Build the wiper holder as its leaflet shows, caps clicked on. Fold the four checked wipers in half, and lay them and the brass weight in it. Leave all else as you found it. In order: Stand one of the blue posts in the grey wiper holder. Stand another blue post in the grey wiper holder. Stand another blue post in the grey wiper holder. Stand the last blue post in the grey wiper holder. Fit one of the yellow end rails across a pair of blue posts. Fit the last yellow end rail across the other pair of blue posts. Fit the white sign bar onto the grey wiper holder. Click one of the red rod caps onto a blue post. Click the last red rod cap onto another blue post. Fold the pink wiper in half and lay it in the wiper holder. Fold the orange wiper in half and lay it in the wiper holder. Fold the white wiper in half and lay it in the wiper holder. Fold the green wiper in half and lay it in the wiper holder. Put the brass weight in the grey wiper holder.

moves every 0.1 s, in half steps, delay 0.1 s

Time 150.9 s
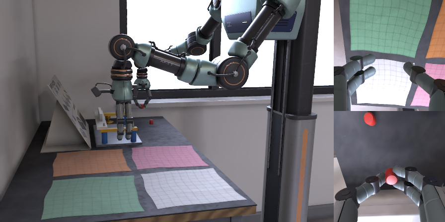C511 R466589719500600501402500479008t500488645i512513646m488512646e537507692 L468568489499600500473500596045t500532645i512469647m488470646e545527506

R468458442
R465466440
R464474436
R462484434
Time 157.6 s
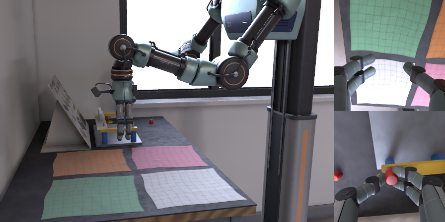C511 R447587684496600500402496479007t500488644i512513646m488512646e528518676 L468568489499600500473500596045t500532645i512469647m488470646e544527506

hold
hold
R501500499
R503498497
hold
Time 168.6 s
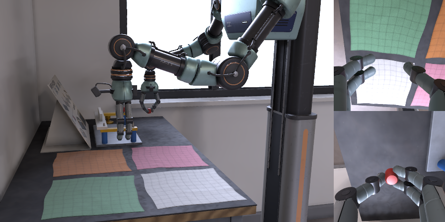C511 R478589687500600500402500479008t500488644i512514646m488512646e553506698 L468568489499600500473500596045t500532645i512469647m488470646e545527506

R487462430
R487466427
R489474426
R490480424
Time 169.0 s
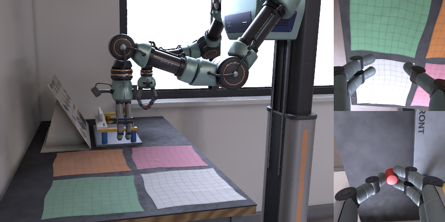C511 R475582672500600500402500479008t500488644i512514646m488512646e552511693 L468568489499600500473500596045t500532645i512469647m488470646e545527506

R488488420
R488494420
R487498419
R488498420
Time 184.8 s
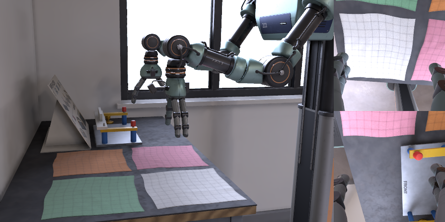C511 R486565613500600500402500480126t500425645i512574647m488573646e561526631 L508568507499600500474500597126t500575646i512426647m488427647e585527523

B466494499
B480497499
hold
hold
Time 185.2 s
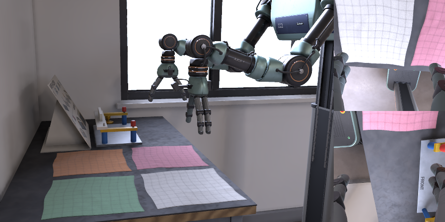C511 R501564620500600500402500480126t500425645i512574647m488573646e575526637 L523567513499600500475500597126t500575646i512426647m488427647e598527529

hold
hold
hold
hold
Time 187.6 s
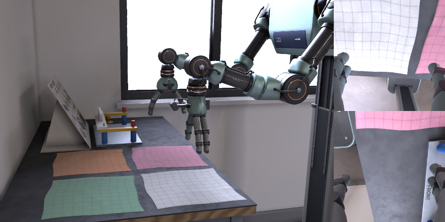C511 R500579619500600500402500480125t500428646i512570647m488570647e575540637 L522582513499600500477500597124t500571646i512429647m488430647e598541529

R501506487496500499500t500510500i500489500m500489500 L494506516502524504500t500491499i500510499m500511499
R500508484496500499500t500507500i500489500m500489500 L494506519502528504500t500493499i500510499m500511499
R499508483496500499500t500505500i500489500m500488500 L490506520502530504500t500494500i500510500m500511500
R499510483494502500500t500505500i500489500m500488500 L491508522503532503500t500494500i500511500m500513500
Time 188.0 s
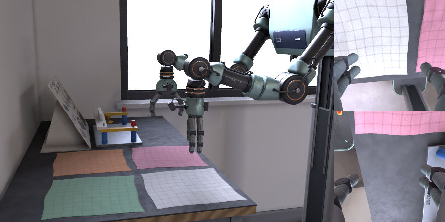C511 R500580616501600497402500480097t500441646i512555647m488555647e575540636 L520583516497600502494498600097t500559645i512444647m488445646e598541531

R499510483t500506500i500489500m500488500 L490506520503532503500t500493500i500512500m500513500
R499510483497500500500t500507500i500489500m500488500 L491506522502532504500t500492500i500511500m500512500
R500510482496500499500t500508500i500489500m500488500 L491508522503532505500t500492500i500512500m500512500
R499508483t500509500i500489500m500488500 L491508522503532505500t500491500i500512500m500511500
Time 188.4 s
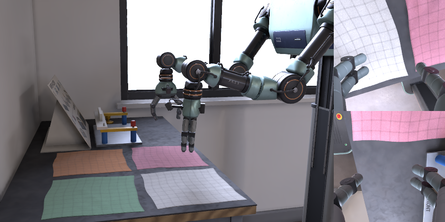C511 R499583612501600495402500481076t500448646i512543647m488541647e575539635 L517585521495600504518497598076t500551646i512457647m488460646e598541533

R499510483496500499500t500509500i500489500m500495500 L490506520502532504500t500491500i500511500m500505500
R499510483494500500500t500509500i500495500m500495500 L490506520502530504500t500491500i500505500m500505500
R499510483t500509500i500496500 L490508520503530503500t500490500i500504500
R500508482496500499500t500507500m500499500 L490506520503530505500t500499500m500502500
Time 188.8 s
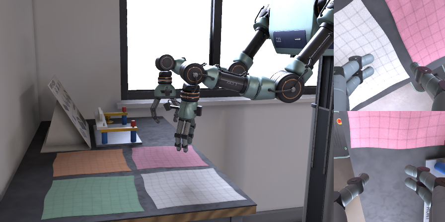C511 R498585609502600491402500481057t500459646i512533647m488533647e574538634 L515587525494600507539496592056t500541646i512467647m488468646e597540535

R499508483496500499500t500507499i500492499m500492499 L490506520503532505500t500492499i500509499m500508499
R499508483494502500500t500503500i500499500m500499500 L493508520502532504500t500495500i500501500m500501500
R500510484t500506499i500496499m500496499 L491506522502532504500m500499500
R499510483496500499500t500503500i500502500m500502500 L490506523502532504500t500497500
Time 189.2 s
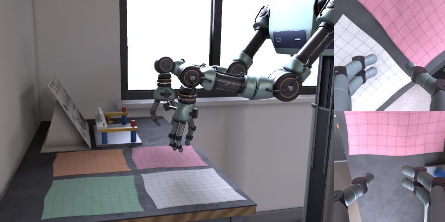C511 R498587605502599488402500482045t500466646i512528647m488528646e573537633 L513589529493599511559496581044t500533645i512472647m488472646e595539536

R499510483496500499500t500502500i500502500m500502500 L490506520503532503500
R499510483 L490508520503530503500t500499500
R500510482496500502500 L490508520503530505500
R500508482494500500500 L491506522503532505500
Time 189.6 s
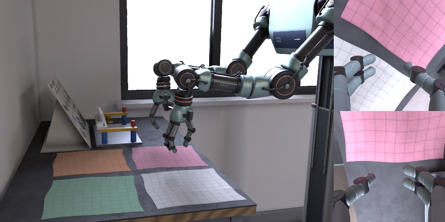C511 R497590601503599486402500482044t500468645i512530647m488530646e572536632 L510591534494599514575496566045t500532645i512470647m488470646e593537537

R499508483 L493506520503532505500
R499508483496502499500 L490506520502532504500
R499510483496502499500 L490508520502532504500
R499510483496500499500 L490506520502530504500
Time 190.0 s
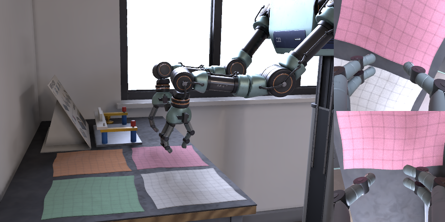C511 R497592597503598483401500483045t500468645i512530647m488530646e571535631 L508593538494598517588497547045t500532645i512470647m488470646e591536538

R500508484496500499500 L491506522503530503500
R500508484496500502500 L490506520503530503500
R500508484496500502500 L491506519502528504500
R501506487497500500500 L495504514502522504500
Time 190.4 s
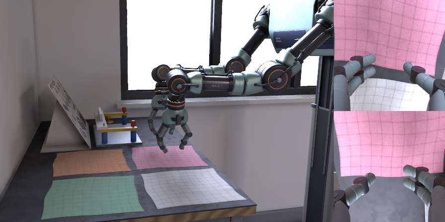C511 R496595594503598480401500483045t500468645i512530647m488530646e570534630 L505595542496598520596498526045t500532645i512470647m488470646e587533539

R501502493 L498502511502516504500
R503500497
hold
R503498500 L503496500500500500500
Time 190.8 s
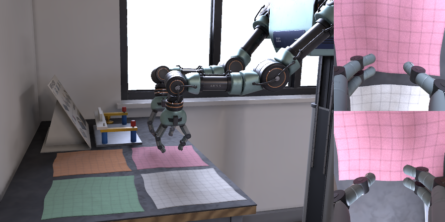C511 R496596592504598479401500483045t500468645i512530647m488530646e570533630 L504595544496598521599500517045t500532645i512470647m488470646e586531539

L503498500
hold
R501498501
R501506501 L503504500
R503514500 L503514500
R501522499 L501524499
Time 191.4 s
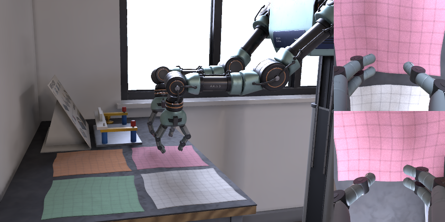C511 R496597592504598479401500483045t500468645i512530647m488530646e570533630 L504596544496598521599500517045t500532645i512470647m488470646e586531539

R501528499 L501530499
R501534499 L501534499
R503534500 L503534500
R503526500 L503526500
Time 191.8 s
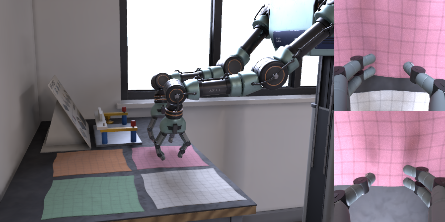C511 R496603591504598479401500483045t500468645i512530647m488530646e568532630 L504603544496598521599500517045t500532645i512470647m488470646e585530538

R503518500 L503518500
R503508500 L503508500
hold
hold
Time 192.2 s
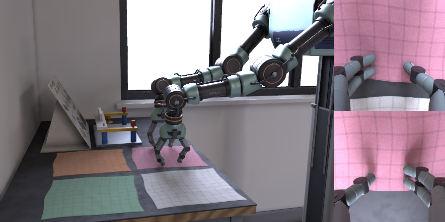C511 R496607591504598479401500483045t500468645i512530647m488530646e567531630 L504607543496598521599500517045t500532645i512470647m488470646e583528537

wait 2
L504500501
R503502500 L504502501
R503504500 L503504503
R503506500 L503504503
R503506500499500499500
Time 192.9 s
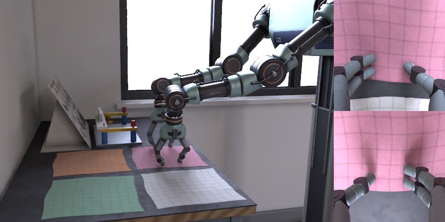C511 R496607591503598479401500483044t500468645i512530647m488530646e567531630 L504607543496598521599501517045t500532645i512470647m488470646e583528537

R506504500m500502501
R506504500 L503504503m500500501
Rm500503502
Rt500502500i500498500m500500501 L506504502t500498500i500502500m500500501
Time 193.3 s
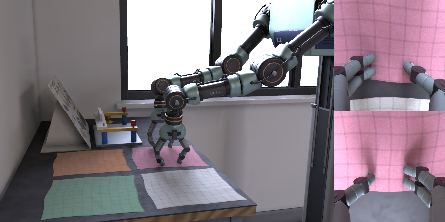C511 R495607591503598479401499483044t500468645i512530647m488529646e567531630 L503608543495598521599501517044t500532645i512470647m488470646e582527537

R506506500t500507499i500495499m500497500 Lt500493499i500506499m500503500
R506506500t500502500i500499500m500500501 Lt500487497i500511498m500508499
Rt500509498i500493499m500493500 Lt500479493i500517495m500516496
Rt500499500i500499500m500499501 Lt500483494i500514496m500516497
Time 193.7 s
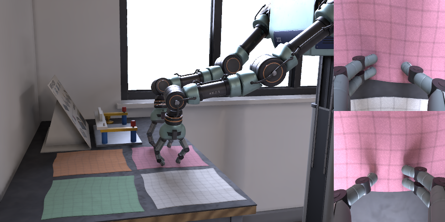C511 R495607591503598479401499483038t500473645i512527646m488528646e566531630 L503608543495598521598501517035t500525644i512475646m488472646e582527537

Rt500505499i500496499m500498500 L507504504t500509503i500493502m500498502
Rt500498501i500500501m500498501 L506502502t500514506i500490504m500493504
Rt500503500i500498500m500498500 Lt500513505i500490503m500491504
Rt500507498i500495499m500494499 Lm500490504
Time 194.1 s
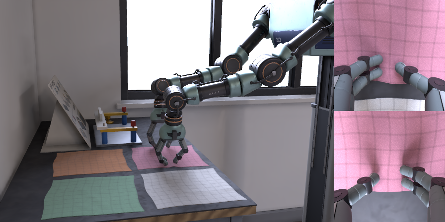C511 R495607591503598479401499483033t500476645i512524646m488527646e566531630 L504608544496598521599501517025t500522644i512478646m488481644e582527537

Rt500499500i500501500m500498500 Lm500489504
Rt500498501i500501501m500501501 Lt500499500i500501500m500494503
Rt500501500i500498500m500497500 Lt500497500i500502500m500497502
Rt500510498i500492498m500492499 Lt500493498i500505499m500501501
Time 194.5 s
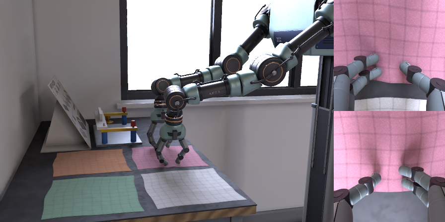C511 R495607591503598479401499483032t500477644i512524646m488527646e566530630 L504608544496598521599501517030t500525645i512475646m488481645e582527537

Rt500517494i500487496m500487497 Lt500499500i500501500m500496502
R508508499t500514495i500489497m500486497 Lt500502500m500494502
R501498501500500500500t500491503i500506502m500498501 L503498500500500500500m500492503
Rm500501503 Lm500491503
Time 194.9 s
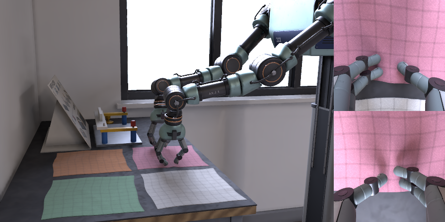C511 R495608591503598479401499483010t500491640i512513643m488521644e566530630 L503608544495598521599501517025t500522645i512478646m488482645e582527537

Rm500504503 Lm500491503
Lm500490502
Lm500490502
Ri500500501m500502501 Lm500495502
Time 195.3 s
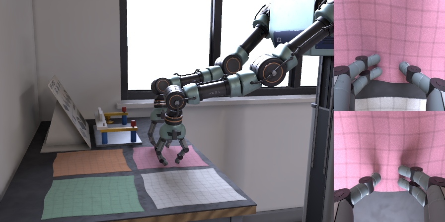C511 R495607591503598479401499483028t500477645i512522646m488521646e566531630 L504608544495598521598501517029t500524645i512477646m488480646e582527537

R503502500i500499500 Lt500497499i500502499m500501500
R503504500i500499500 L501502501t500492498i500506499m500505499
Rm500503501 Lt500488496i500509497m500508498
L503502503t500491497i500507498
L504504501t500506502i500496501m500496502
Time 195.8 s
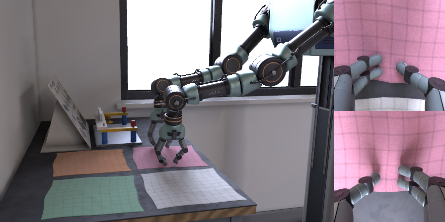C511 R495607591502598479401499483027t500477645i512522647m488520646e566530630 L503608543495598521598501517019t500518643i512482645m488482645e582527537

R506504500m500505502 Lm500493503
Lm500491503
Rt500501500i500499500m500502501 L506504502t500501501i500499501m500495502
Rt500505499i500496499m500498500 Lt500495499i500503500m500500501
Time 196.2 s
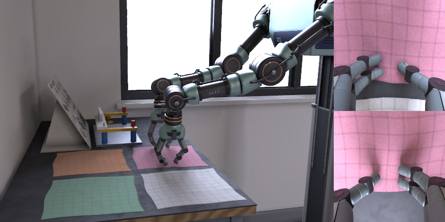C511 R495607591502598479401498483028t500477645i512522647m488521646e566530630 L503608544495598520598501517024t500522645i512479646m488483645e582527537

R503506500t500510497i500492498m500493498 Lt500490497i500507498m500504499
Rt500517493i500486495m500487496 Lt500483494i500513496m500510497
R506504500t500521491i500483494m500482494 Lt500481491i500516494m500514495
Rt500514494i500488496m500485495 Lt500487495i500511497m500512497
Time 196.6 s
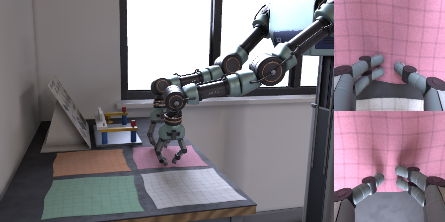C511 R494608591502598479401498483013t500486643i512515645m488518645e566530630 L503608544495598520598502517011t500513642i512485645m488485644e582527537

R508502499t500504500i500496500m500492499 L509502502t500511506i500494504m500496504
Rt500485508i500510505m500510505 Li500490505m500491505
R504500501t500487507i500508504m500510505 L506504502t500511506i500493504m500492505
R503504500t500490505i500507503m500510505 Li500498501m500492504
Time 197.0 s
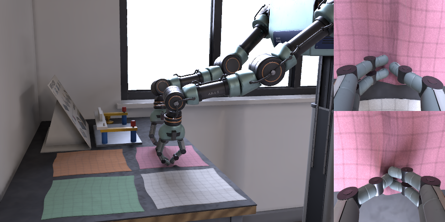C511 R495608591503598479401499483000t500495640i512507643m488507643e566530630 L503608544495598520599501517005t500512644i512488645m488491643e582527537

Rm500508504 L504506501m500493503
Rt500505498i500495498m500501501 L504504501t500494498i500507498m500501501
Rt500513495i500489496m500495499 Lt500486494i500513495m500507498
R501504499t500518492i500486494m500492497 Lt500483492i500515494m500511497
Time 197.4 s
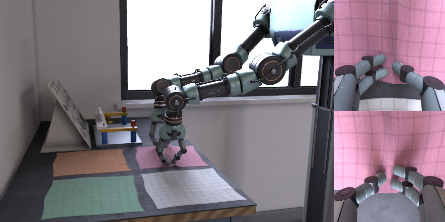C511 R495608591503598479401499483007t500487644i512513646m488508644e566530630 L503608544495598520598501517007t500513644i512487646m488490644e582526537

Rt500517491i500487494m500490496 Lt500484492i500513494m500513495
Rt500513493i500489495m500490496 L509504502
R504496501t500510495i500491497m500491497 L504496501500500500500t500492497i500508497m500509497
R504496501500500500500 Lt500493497m500509497
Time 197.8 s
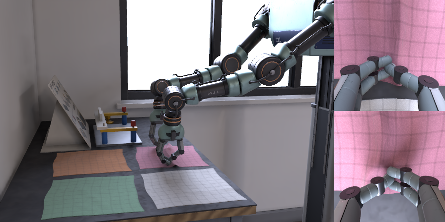C511 R494608591502598479401499483000t500499640i512504642m488505642e566530630 L502608543495598520599502517000t500501640i512496643m488495643e582526537

Ri500491497m500491497 Lt500492496m500509497
Rt500511495i500490496m500490497 Lt500491495i500509496m500510496
Rt500511494
Rt500489505i500509503m500508504 Lt500511505i500492503m500492503
R504496501t500482504i500515503m500517504 L506494500t500518505i500486503m500483503
R504490501m500520504 L504488501m500481503
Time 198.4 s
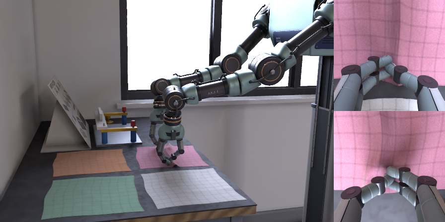C511 R494608591503598479401499483000t500497642i512504644m488504644e566530630 L502608544495598520599501517000t500503641i512495644m488496644e581526537

R501484501m500521503 L503484500m500482502
R500480500m500513501 L501478501m500494500
R503478500m500500499 L503478500m500502500
R504480501t500497500i500503500m500498499 L503480500t500503500i500497500m500503500
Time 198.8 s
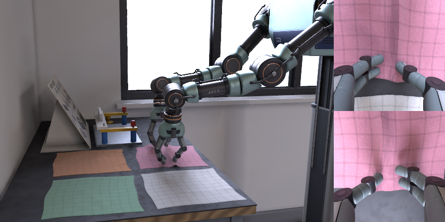C511 R494606591503598479401499483023t500481645i512518647m488524647e567531630 L503605543495598520598501517022t500519646i512483646m488477647e583528538

R504486501t500489500i500512500m500505500 L504486501t500511500i500489500m500494500
R501492501501500501500t500481500i500520500m500515500 Lt500519500i500481500m500484500
R503496500503500500500t500476500i500525500m500522500 L504496501497500500500t500524500i500475500m500476500
R503494500504500501500i500518500 L506494500496500499500
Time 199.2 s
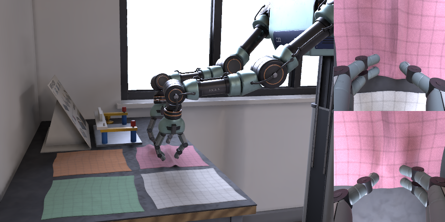C511 R495603591502598479401499483039t500471645i512527647m488528647e568532629 L503603544495598520599502517038t500529646i512474647m488473647e584529538

R504492501504500501500 L506492500496500499500
R506492502504500501500 L504492501496500499500
R506492502506500500500 L504492501494500498500
R506492502506500500500 L504492501493500499500
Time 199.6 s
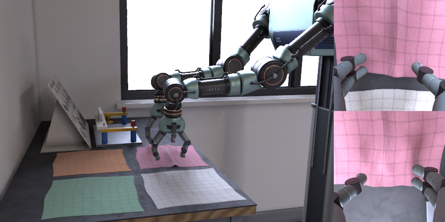C511 R495602591502598482401499483074t500454645i512545647m488545647e568532628 L503602543496598518599501517073t500546646i512455647m488455647e584529539

R504492501506500500500 L506492500
R506494502504500501500 L507494501496500499500
R506492502506500502500 L506492500494500498500
R504492504507500501500 L504492501494500498500
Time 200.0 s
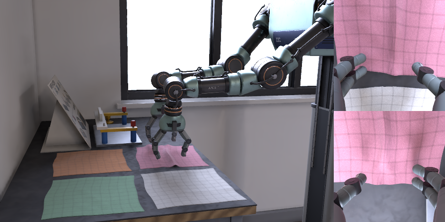C511 R495601591502599486401499483074t500454645i512545647m488545646e569532627 L504601543497599514599501517074t500546646i512455647m488455647e584530541

R503492503 L504492501496500499500
R503494503504500501500 L504492501496500499500
R506494502504500501500 L506494500496500499500
R507492501506500500500 L506492500496500499500
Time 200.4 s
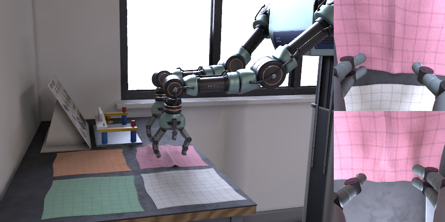C511 R496600592501599490401499483074t500454645i512545647m488545646e569532626 L504600543498599510599500517074t500546646i512455647m488455647e584529542

L506494500496500499500
R503494500504500501500 L504494501
L504496501497500500500
hold
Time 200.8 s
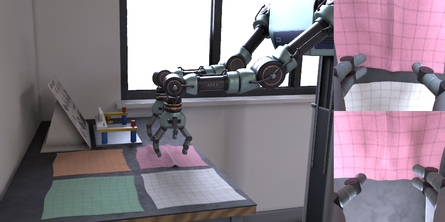C511 R496599592501600493401500483074t500454645i512545647m488545646e570531625 L504599543499600508599500517074t500546646i512455647m488455647e584529543

hold
hold
R504502501 L504504501
R507508501 L504510501
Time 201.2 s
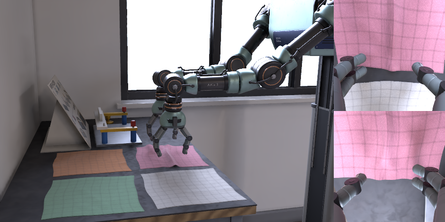C511 R496599592501600493401500483074t500454645i512545647m488545646e570531625 L505599543499600507599500517074t500546646i512455647m488455647e585530543

R510516501 L507516501
R510520501 L509520502
R510522501 L510522504
R511520502 L510522504
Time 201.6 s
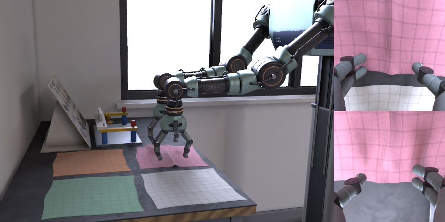C511 R498603592501600493401500483074t500454645i512545647m488545646e571532625 L506603544499600507599500517074t500546646i512455647m488455647e585530543

R510516501 L509518502
R507512501 L507512501
R506506500 L504504501
hold
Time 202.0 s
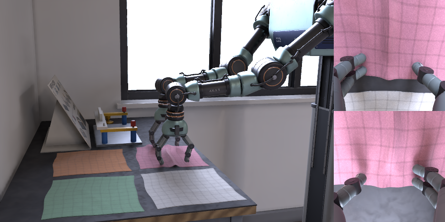C511 R499607592501600493401500483074t500454645i512545647m488545646e571533625 L506607544499600507599500517074t500546646i512455647m488455647e585530543

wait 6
R501500501 L501498501
R501502501 L501502501
R501506501 L503506503
R503506500 L504506501
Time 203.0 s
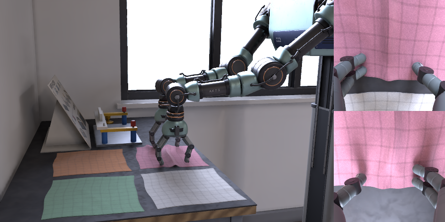C511 R499607592501600493401500483074t500454645i512545647m488545646e571533626 L506607544499600507599500517074t500546646i512455647m488455647e585530543

R504508501 L504508501
hold
R504508501m500502501
L504508501
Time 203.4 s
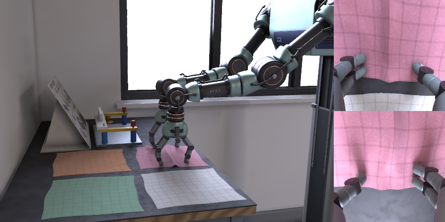C511 R499608592500600493401499483074t500454645i512545647m488545646e571532626 L506608544498600507598501517074t500546646i512455647m488455646e585530543

hold
L504508501
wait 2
Lt500501500m500498501
Rm500503502
Rt500500501
R504508501 Lt500501499
Rm500504501
Lm500497501
R504508501499500499500t500500499 L504508501501500499500t500499500
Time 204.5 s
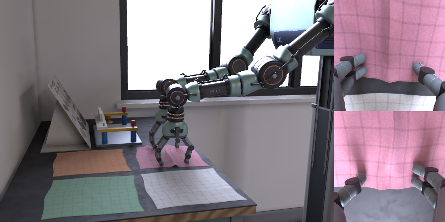C511 R499608592499600493401498483074t500453646i512545647m488544647e571533625 L506608544497600506598502517075t500547645i512455647m488455646e584529543

L504508501500500500500t500499501
R504508501499500501500m500505500 L506508502500502500500
Lm500496501
L504508501
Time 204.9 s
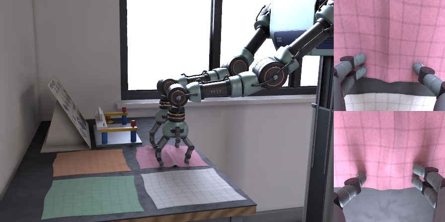C511 R499608592498600493401496483074t500454645i512545647m488545647e572534626 L506608544496600506598503517075t500547645i512455647m488455647e586530543

L504508501500500500500m500497500
hold
Rt500499501 L504506501
Lm500497500
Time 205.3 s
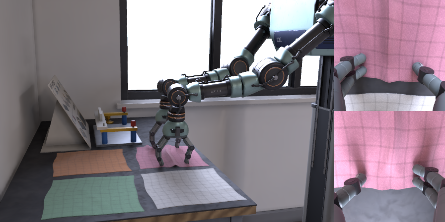C511 R499608592498600493401496483075t500454645i512545647m488546647e573534626 L506608544497600506599502517074t500546646i512455647m488454647e586531543

hold
Lt500501500
Rm500502500
Rt500503500i500498500m500499500 Lt500497500i500503500m500501500
Rt500512499i500491499m500492499 L503506500t500489500i500508500m500507500
Rt500520498i500485499m500485499 Lt500482498i500514499m500513499
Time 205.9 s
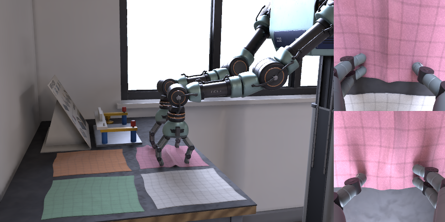C511 R499608592498600493401497483075t500454645i512545647m488546647e572534626 L507608544497600506599502517074t500546645i512455647m488454647e586531543

Rt500523497i500484498m500483498 Lt500481498i500513499m500515499
Rt500524496i500485498m500481498 Lt500478496i500515498m500520498
Rt500514498 Lt500487498i500511499
Rt500505500i500494500m500487499 L510506501501500499500t500494500m500514499
